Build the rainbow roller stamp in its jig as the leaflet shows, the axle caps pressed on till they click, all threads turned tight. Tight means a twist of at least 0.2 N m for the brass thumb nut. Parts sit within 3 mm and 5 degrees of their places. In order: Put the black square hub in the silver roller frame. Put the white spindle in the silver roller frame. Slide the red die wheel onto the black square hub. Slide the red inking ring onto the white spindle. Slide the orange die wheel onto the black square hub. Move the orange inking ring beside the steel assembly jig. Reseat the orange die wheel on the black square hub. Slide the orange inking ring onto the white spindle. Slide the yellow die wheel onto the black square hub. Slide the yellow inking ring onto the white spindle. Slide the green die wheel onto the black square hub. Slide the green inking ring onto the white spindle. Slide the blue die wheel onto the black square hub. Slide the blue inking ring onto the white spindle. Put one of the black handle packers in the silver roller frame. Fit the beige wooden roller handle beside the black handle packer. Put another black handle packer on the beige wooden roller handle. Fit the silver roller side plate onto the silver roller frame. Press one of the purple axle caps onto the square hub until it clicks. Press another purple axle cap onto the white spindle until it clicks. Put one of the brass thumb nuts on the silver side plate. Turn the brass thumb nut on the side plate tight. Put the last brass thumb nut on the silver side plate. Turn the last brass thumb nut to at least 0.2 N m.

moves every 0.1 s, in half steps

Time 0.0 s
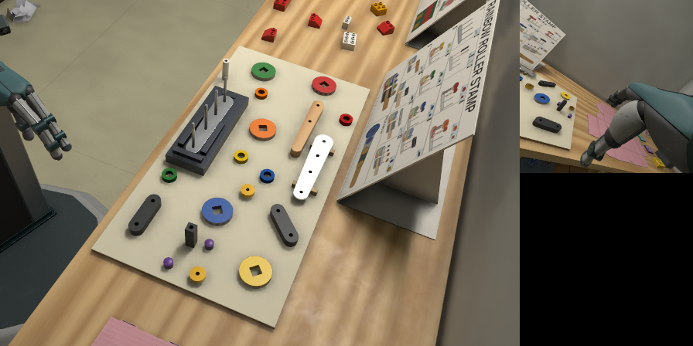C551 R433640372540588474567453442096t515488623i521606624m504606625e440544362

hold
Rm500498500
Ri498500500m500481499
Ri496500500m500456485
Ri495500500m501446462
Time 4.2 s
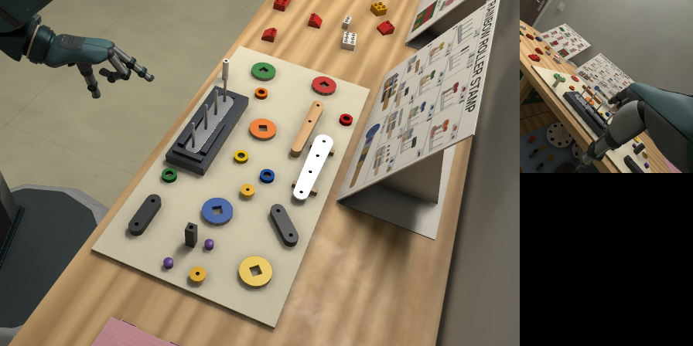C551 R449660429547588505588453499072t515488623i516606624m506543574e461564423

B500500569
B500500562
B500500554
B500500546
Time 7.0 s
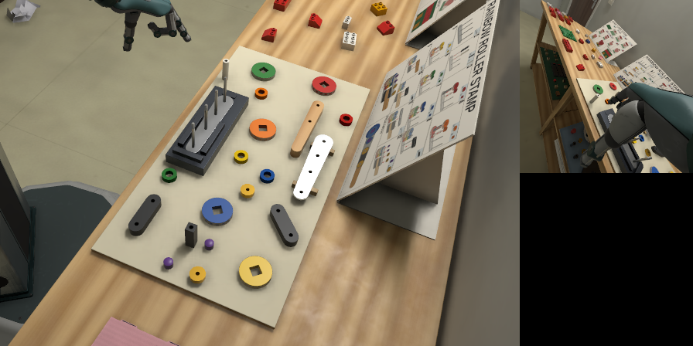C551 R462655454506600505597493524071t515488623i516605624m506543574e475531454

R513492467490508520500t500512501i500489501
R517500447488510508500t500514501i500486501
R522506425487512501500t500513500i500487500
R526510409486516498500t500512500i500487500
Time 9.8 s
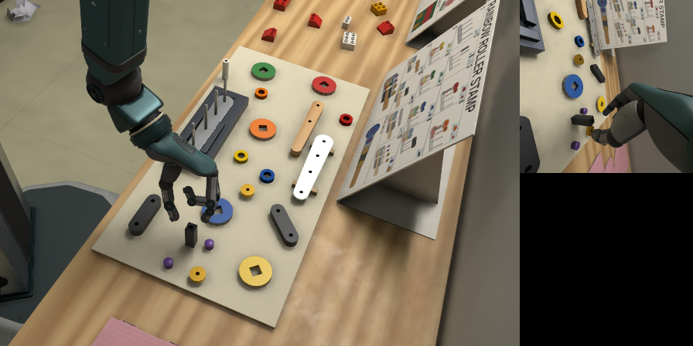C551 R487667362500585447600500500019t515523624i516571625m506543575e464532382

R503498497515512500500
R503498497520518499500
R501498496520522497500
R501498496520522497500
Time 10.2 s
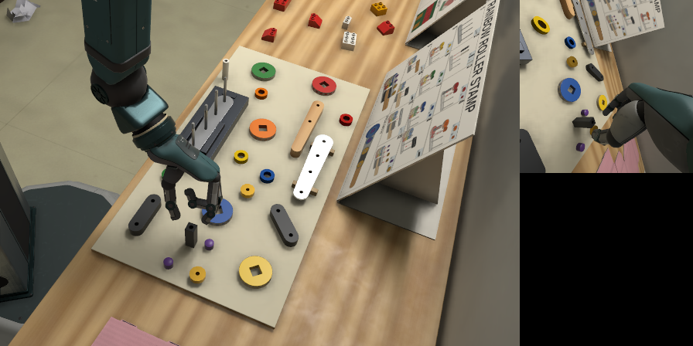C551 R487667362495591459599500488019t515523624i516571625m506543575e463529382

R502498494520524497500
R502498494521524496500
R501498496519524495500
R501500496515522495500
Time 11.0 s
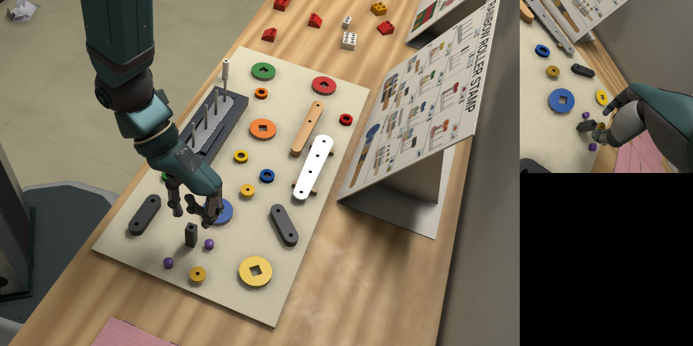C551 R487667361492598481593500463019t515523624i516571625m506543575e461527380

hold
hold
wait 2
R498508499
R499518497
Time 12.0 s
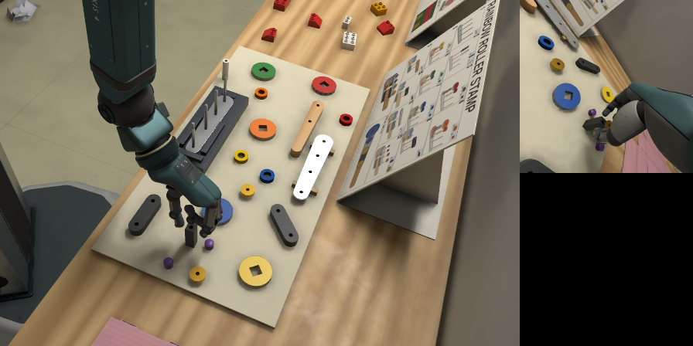C551 R487674361492598481593500463015t515526624i516569625m506543575e462533379

R500510500t500503500i500497500
Rt500503500
Rt500503500i500497500
Rt500503500i500497500
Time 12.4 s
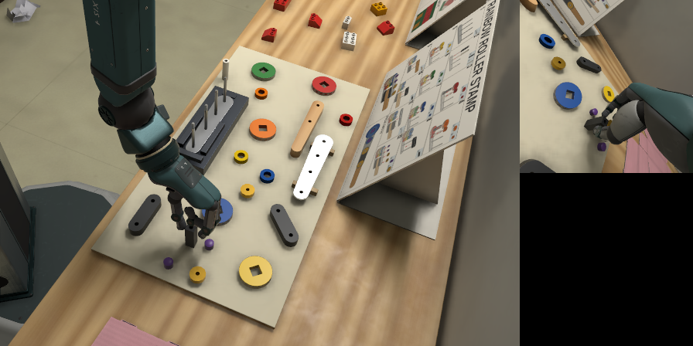C551 R487675361492598481593500463010t515529624i516566625m506543575e462535379

Rt500503500
Rt500503500i500497500
Rt500498500i500497500
Ri500497500
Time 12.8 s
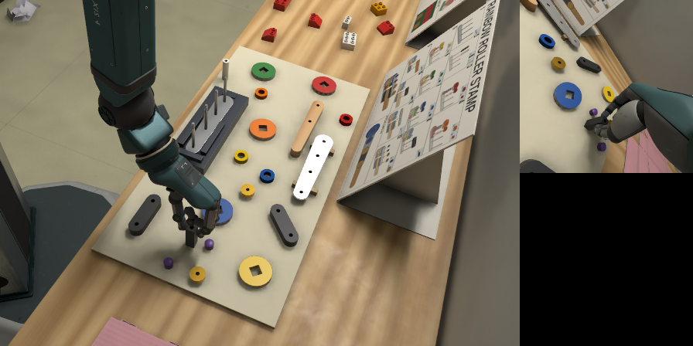C551 R487675361492598481593500463007t515531624i516562625m506543575e462535379

Ri500497500
Ri500497500
Ri500496500
Ri500496500
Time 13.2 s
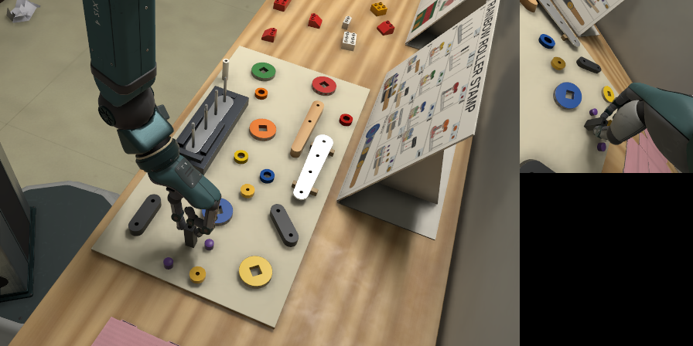C551 R487675361492598481593500463007t515529624i516559625m506543575e462535379

R500498500i500496500
R500488500t500503500i500499500m500500499
R499476502t500507499i501496498m500500498
R500462506t501511497i502492496m500500497
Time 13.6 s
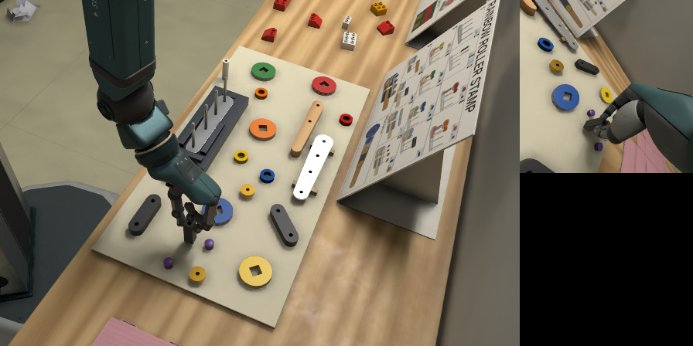C551 R487672361492598481593500463005t515530624i516557625m506544573e462532379

R502452516500496500500m500500497
R504456543500490500500t501510497i501491497m500500497
R506466569500484500500m500500497
R507472589500480500500m500500497
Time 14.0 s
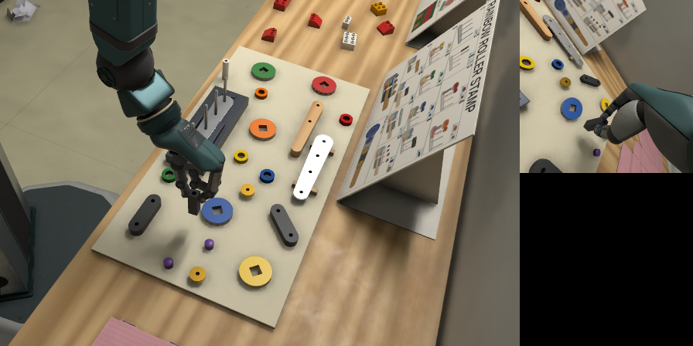C551 R488663372494598480596500471004t516531624i516557625m506544569e463523385

R510476599500476500500m500500497
R513478602500476500500
R512480604502474501500m500500497
R512478604502474501500
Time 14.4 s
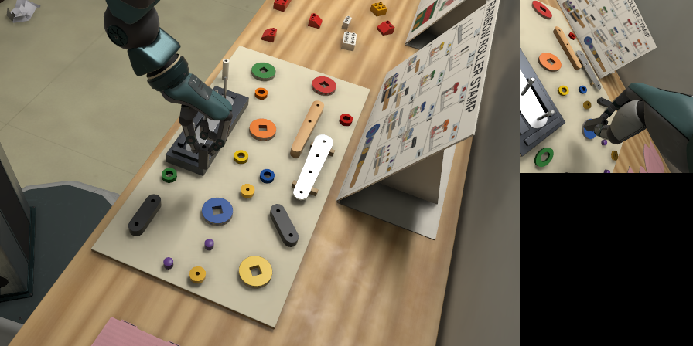C551 R491658393498598479599500489004t516531624i516557625m506544566e469518399

R511478606500472500500m500500497
R512478604500472500500
R512480604502472501500
R511480606502472501500m500501498
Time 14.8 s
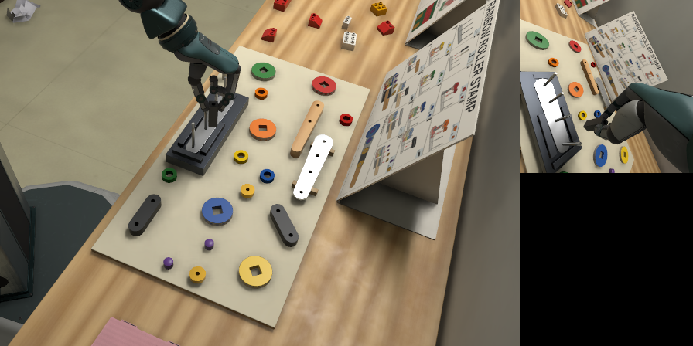C551 R493653415502598480599500510004t516531624i516557625m507544564e472514415

R511478606500470500500
R509478605500470500500
R510480603502472501500
R509486590502478501500
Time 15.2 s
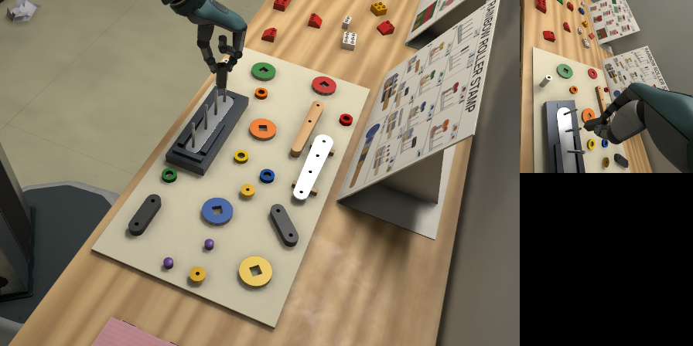C551 R495649436506598480595501531005t516531624i516557625m507545562e472509432

R508492570501482498500
R504506545501488498500
R500516522
R499514508
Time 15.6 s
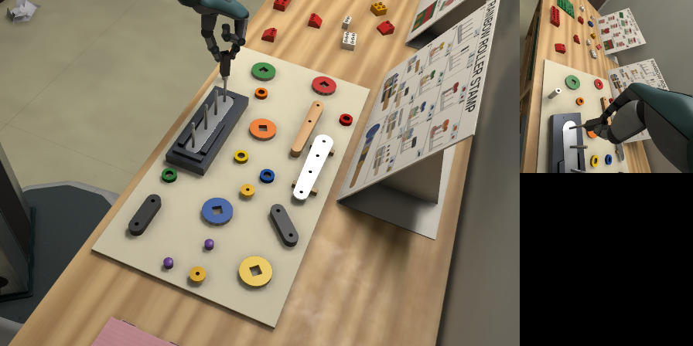C551 R496650443508598481593500537005t516531624i516557625m507545562e472510439

hold
hold
hold
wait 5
R502502501
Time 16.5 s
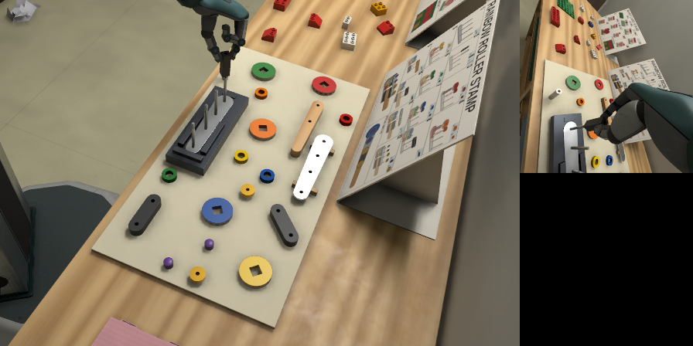C551 R496651444508598481593500537005t516531624i516557625m507545562e472510440

R503504499499500502500
R503508499
R502510501
R500510500
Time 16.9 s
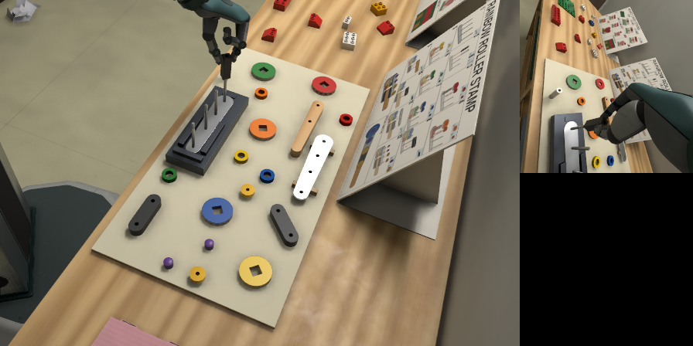C551 R497652443507598481593500537005t516531624i516557625m507545562e473512440

R500510500
R500508500
hold
hold
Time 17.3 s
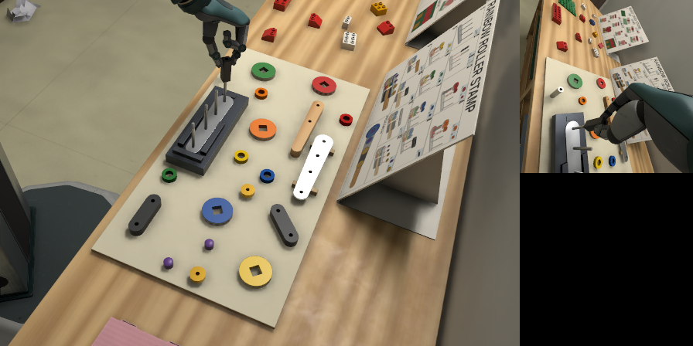C551 R497654443507598481593500537005t516531624i516557625m507545562e473513440

hold
R500510500
R500522500
R500530500
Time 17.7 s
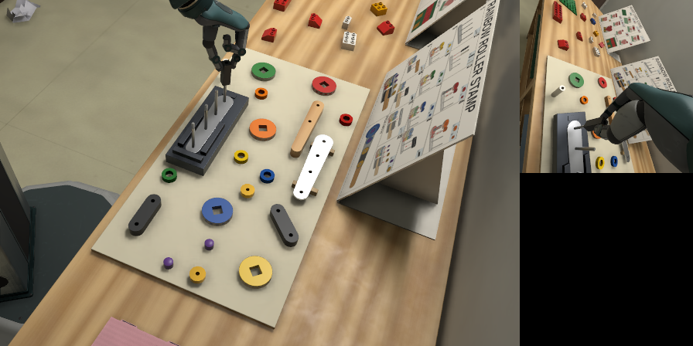C551 R497656443507598481593500537005t516531624i516557625m507545562e474516440

R500534500502502501500
R501532498506508500500
R499528497512518503500
R501518498516524504500
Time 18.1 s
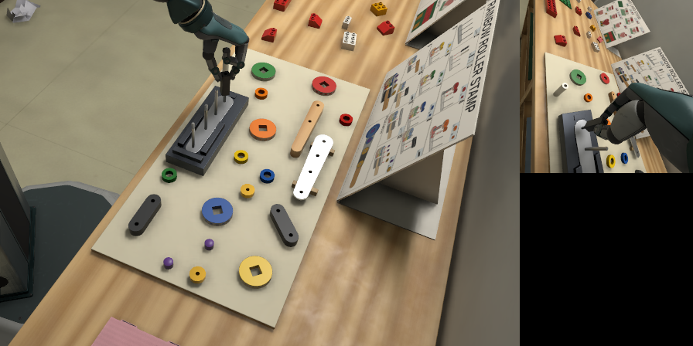C551 R497663443504599487596500529005t516531624i516557625m507545562e476523440

R501508496519528506500
R501506496519530506500
R500506496520530504500
R500506496519528501500
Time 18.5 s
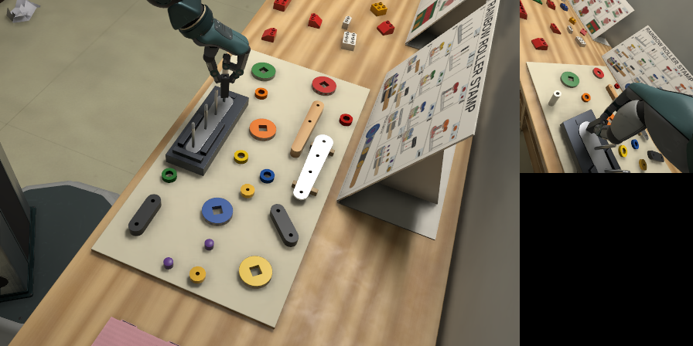C551 R497665443500600501600500507005t515531624i516557625m507545562e477524438

R500506496520528499500
R500506496520530499500
R500506496520530499500
R500506496520528497500
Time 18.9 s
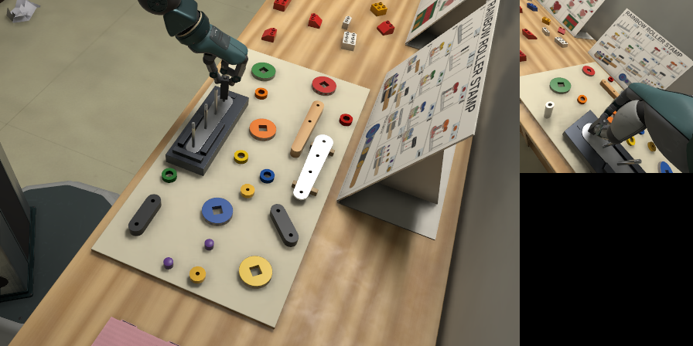C551 R497666443502599516599500486005t515531624i516557625m507545562e478527436

R500506496521528496500
R497506497522528494500
R497508497520526493500t500507499i501493498
R497510497517520494500t500502499i500497499
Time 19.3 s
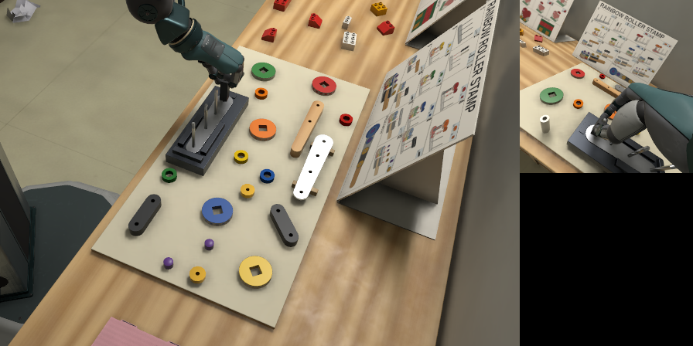C551 R497667443511595529594500467005t515531624i516558625m507545562e479531435

R499510497512514496500t500499500i500501500
R501506498507508499500t501497500i500503500
Rt501495500i500505500
Rt500492500i499511500m500499505
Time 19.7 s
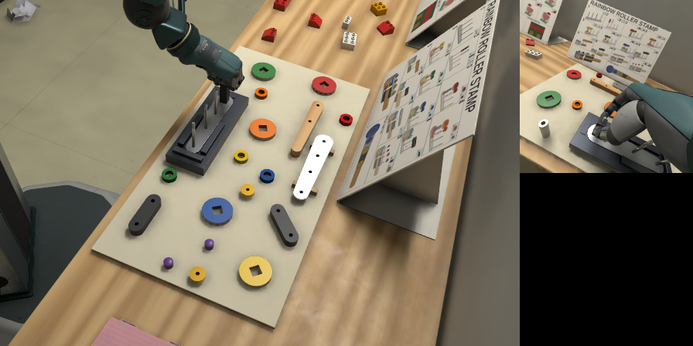C551 R497669443513594533592500461012t516527624i516562625m507545562e479534434

R498500499t499496500i499509500m500499504
Rt499499500m500499507
Rm500500504
hold
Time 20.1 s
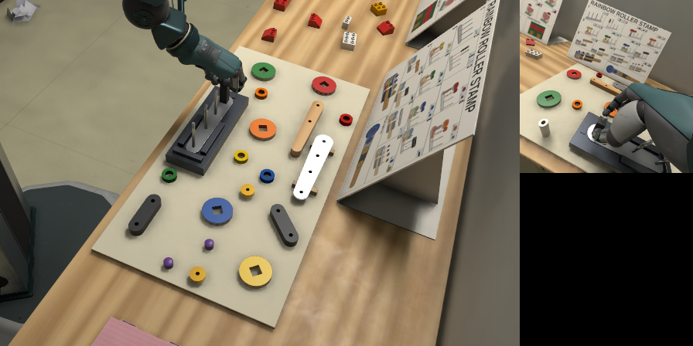C551 R496669443513594533592500462018t515524624i515570625m507544570e479534434

Rm500500502
R500498500m500500502
R500490500m500500502
R501480503500498500500m500500502
R501472509496492500500m500500502
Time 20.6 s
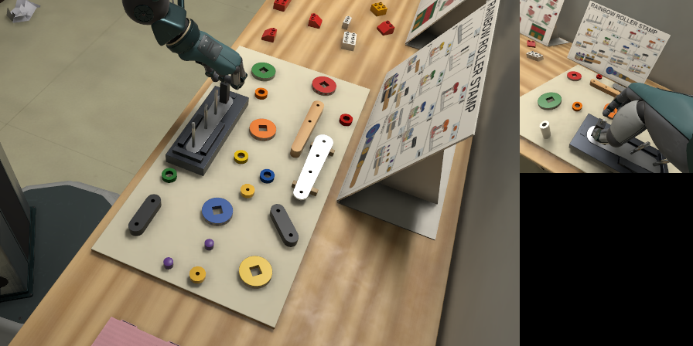C551 R497667443513594533592500462018t515524624i515570625m507543572e479532434

R501472518492486503500m500500502
R501486529488478504500
R501498535485472505500
R502504538483470504500
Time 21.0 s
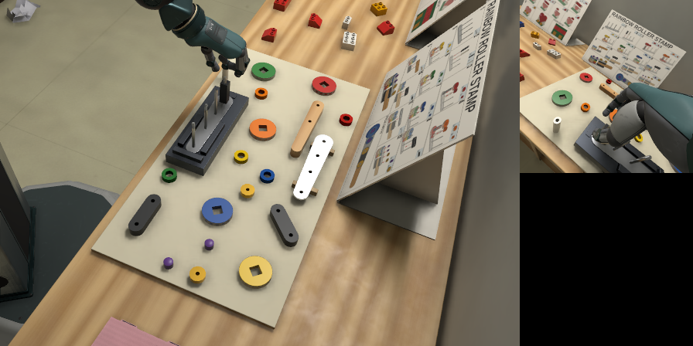C551 R497663449505597525598500479017t515524624i515570625m507543574e477526439

R501506539484470502500
R501508541486470503500
R501508541485470500500
R499508540485470500500
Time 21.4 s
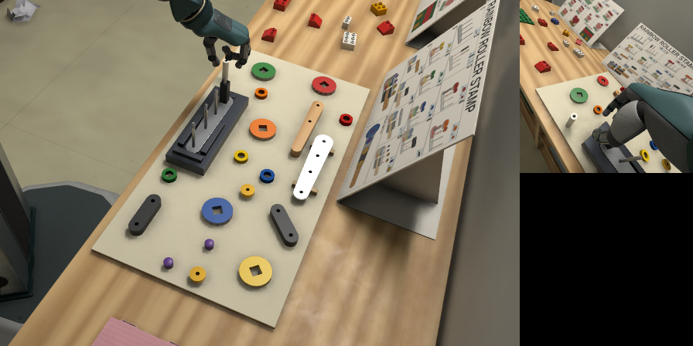C551 R497665457500599514600500502017t515524624i515570625m507543574e476526446

R499508540485470500500
R501506541486470498500
R499506540486470497500
R498506536488474497500
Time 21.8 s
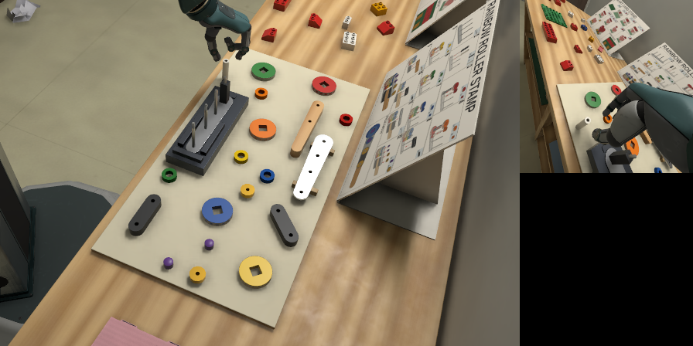C551 R497667464499600503597500524017t515524624i515570625m507543574e475526453

R498506527492480499500
R498502516496490499500
R500500506
hold
R500500500500500500500
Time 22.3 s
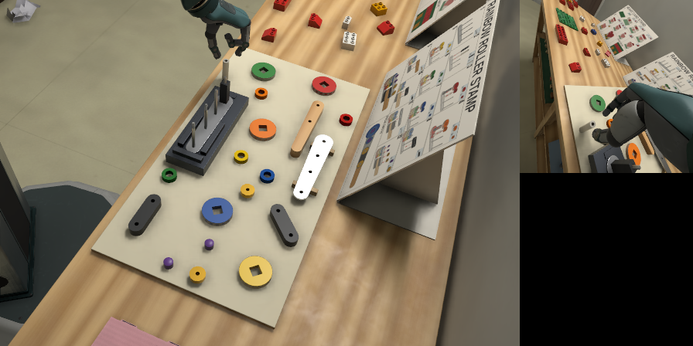C551 R496667467500600500595500531017t515524624i515570625m507543574e474527456

hold
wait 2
R499508502
R499516504500498500500
R498526506
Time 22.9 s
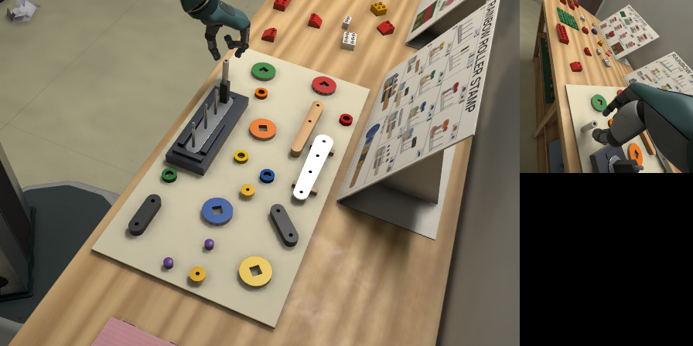C551 R496669467500600500595500531017t515524624i515570625m507543574e474528456

R496532505t500504500i500496500
R496530505500498500500
R499522504i500496500
Rt500503500i500496500
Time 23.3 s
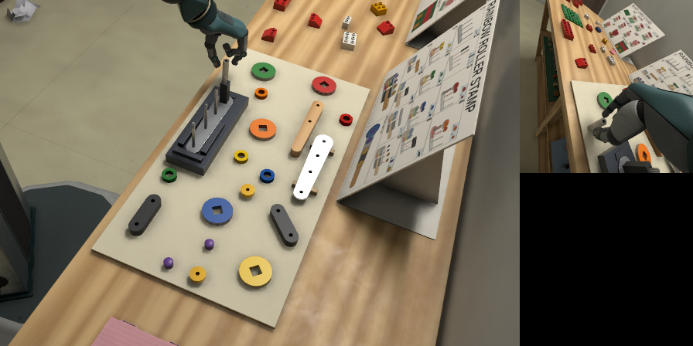C551 R496675468500600500595500532012t515528624i515566625m507543574e475534457

R500502500i500496500
Rt500503500i500496500
Rt500503500i500495500
Rt500503500i500495500
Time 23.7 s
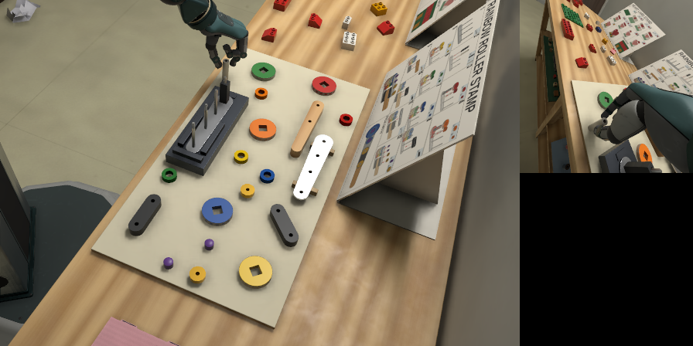C551 R496675468500600500595500532007t515531624i515561625m507543574e475535457

Rt500503500i501495500
Rt500503500i501495500
Rt500501500i500498499
Rt501504499i501495498m500500499
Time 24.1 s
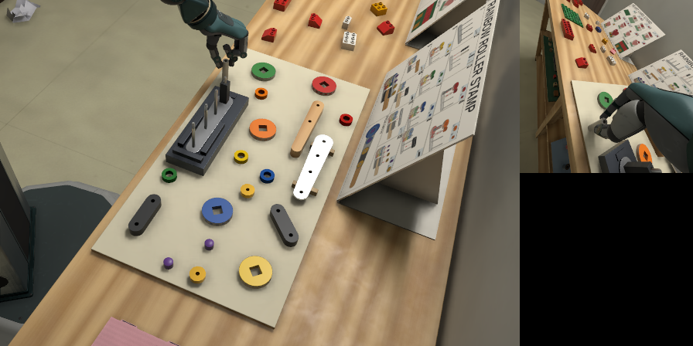C551 R496675468500600500595500532004t515532624i516558626m507543574e475535457

Rt501508497i501492496m500500497
Ri501492497
Rt500509498i501492498m500500497
R500498500m500500497
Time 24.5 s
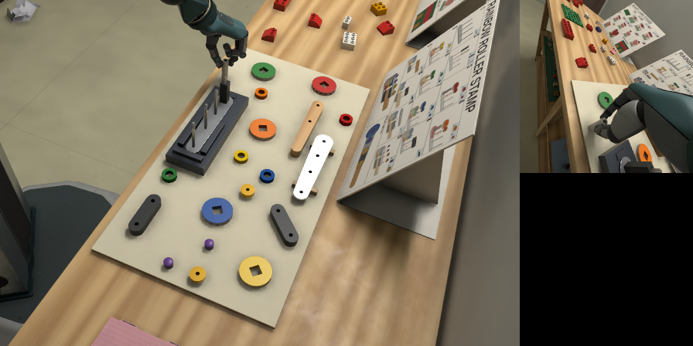C551 R496675468500600500595500532002t515533624i516557625m507544571e475535457

R500488500m500500497
R500472500t501508498m500500497
R500446500
R499424497m500500497
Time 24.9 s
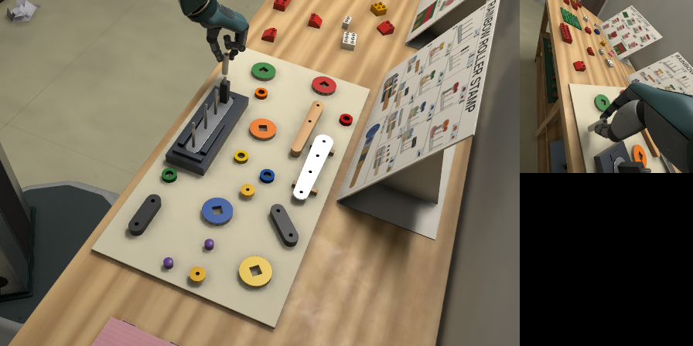C551 R496669468500600500595500532002t515533624i516557626m507544567e474528457

R498420488500502500500
R498428473499506502500m500500497
R495446442499516502500
R492460413500524500500
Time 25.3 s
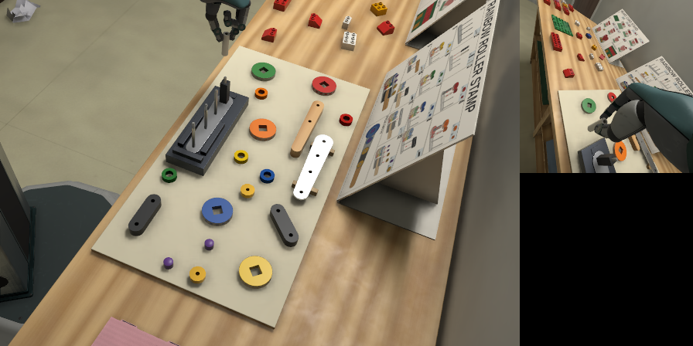C551 R495654462500600500596500527002t515533624i516557626m507544564e471513451

R493472396500528500500m500501499
R492478391500528500500
R492484402500526500500
R494492418500522500500
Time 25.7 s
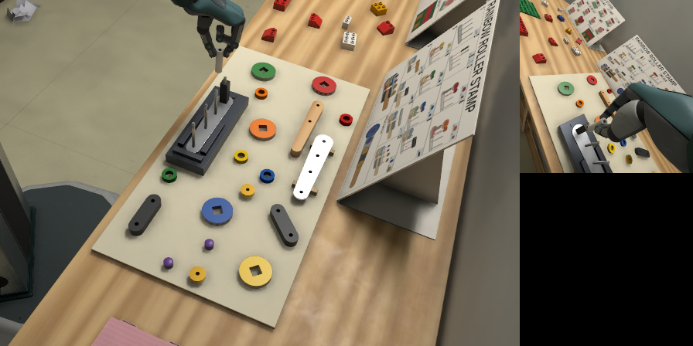C551 R493649441500600500600500507003t515533624i516557626m507545563e471508436

R496506445499514502500
R499516471497506501500
R500514489498502499500
R500506496
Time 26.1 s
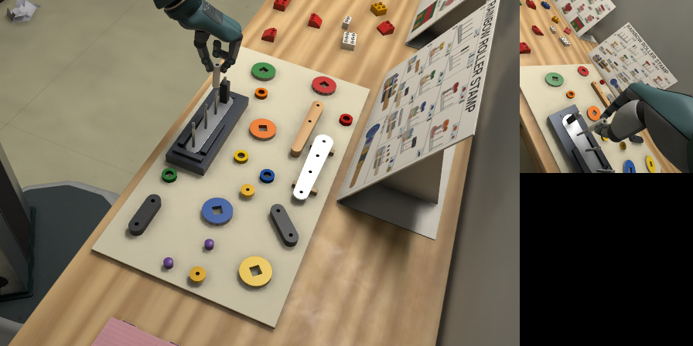C551 R493651434500600500600500500003t515533624i516557626m507545563e472510430

hold
hold
hold
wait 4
R500502500
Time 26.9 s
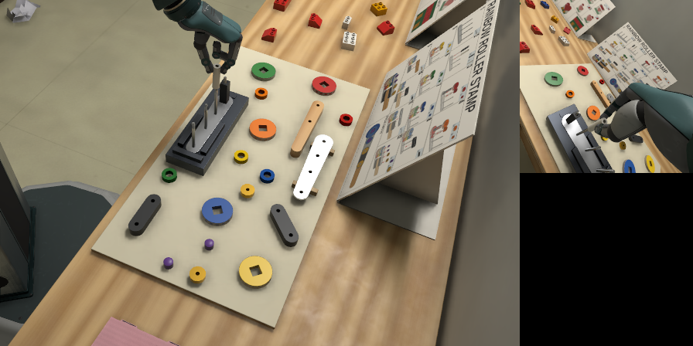C551 R493651434500600500600500500003t515533624i516557626m507545563e473510430

R502504501
R503508499
R501510498
R500510500
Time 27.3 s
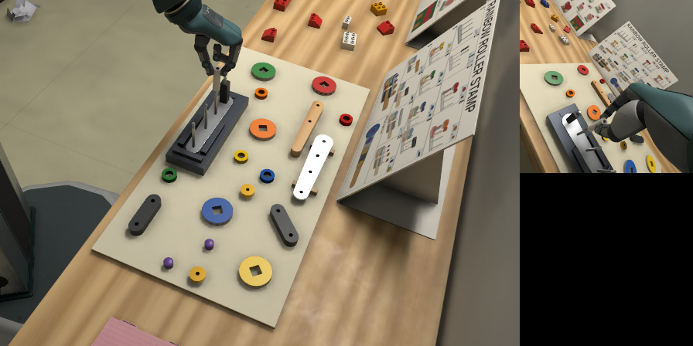C551 R493652433500600500600500500003t515533624i516557626m507545563e473512430

R500510500
R500508500
Rt502508497
hold
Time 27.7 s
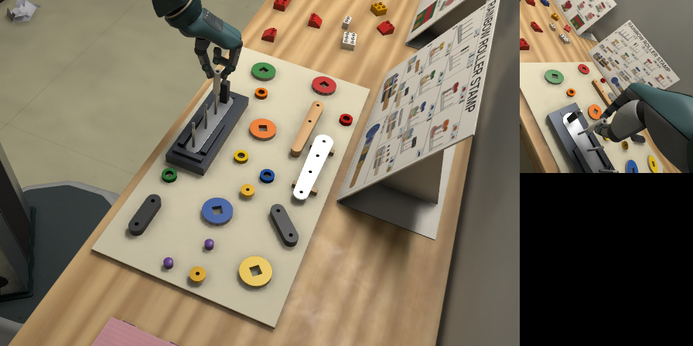C551 R493654433500600500600500500003t515533624i516557626m507545563e474514430

hold
hold
R500508500
R500518500
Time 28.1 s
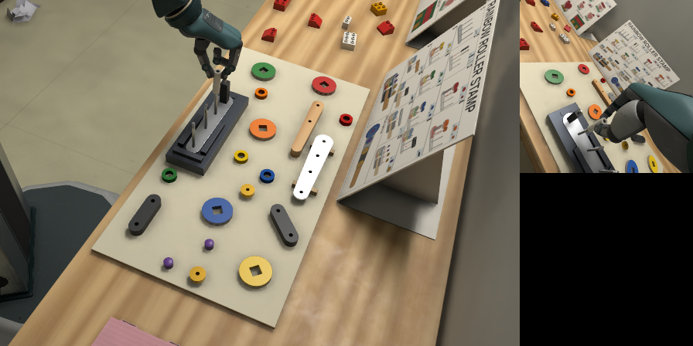C551 R493654433500600500600500500003t516533624i516557626m507545563e474514430

R500528500
R500532500
R498534499
R498534499
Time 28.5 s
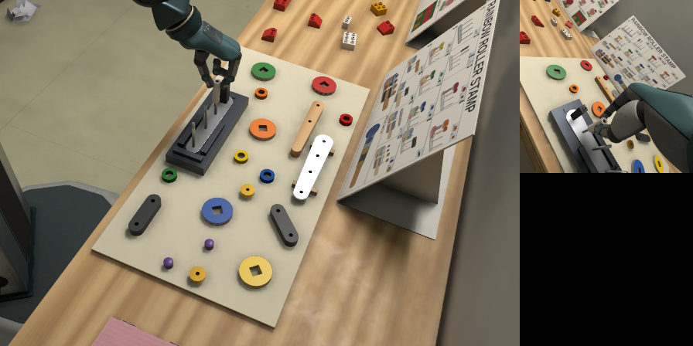C551 R493661433500600500600500500003t516533624i516557626m507545563e476521430

R497534501
R500532500t500506499i501494498
R500524500t500502499i500498499
R500516500t500499500i500501500
